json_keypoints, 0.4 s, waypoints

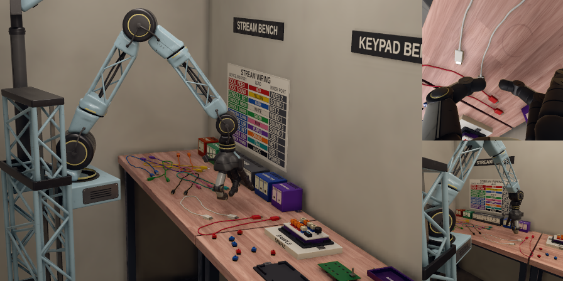R 514 -313 66, 2 -2 -100, 92 39 1, 24, tips 0 -25 158, 30 125 157, 0 22 160, -30 122 160. Base. Camera -902 -2156 818, 57 79 -23, 81 -59 1
{"arm": {"points": [511.2, -310.2, 186.0, 493.5, -321.6, 65.8, 534.1, -304.5, 66.3], "thumb": [0.0, -25.1, 158.1], "index": [30.3, 124.7, 157.1], "middle": [0.0, 22.2, 160.3], "ring": [-30.3, 121.8, 159.6]}, "base": [0.0, 0.0, 0.000]}

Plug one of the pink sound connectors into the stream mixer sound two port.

{"arm": {"points": [575.8, -178.3, 191.6, 555.5, -183.0, 71.3, 598.7, -174.0, 71.8], "thumb": [0.0, -24.3, 157.6], "index": [30.3, 125.1, 157.3], "middle": [0.0, 22.6, 159.7], "ring": [-30.3, 125.1, 156.4]}, "base": [-0.1, 0.0, 0.000]}
